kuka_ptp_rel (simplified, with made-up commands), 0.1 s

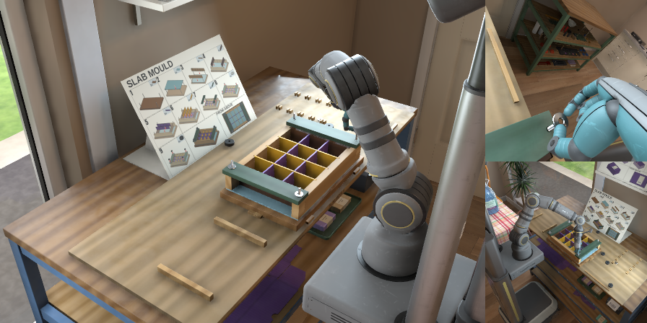R joints -11 28 -57 103 -15 67 115, 305 -315 125, 5 -10 -99, -86 -50 0, 8, tips 14 24 90, 15 53 92, 5 38 54. Torso joints 542. Base. Camera -187 883 879, 49 -67 -56, -81 -59 -1

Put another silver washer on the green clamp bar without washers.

PTP_REL {A1 0.08, A2 0.25, A3 0.15, A4 0.11, A5 0.15, A6 -0.26, A7 0.11}
GRIP(0.0)
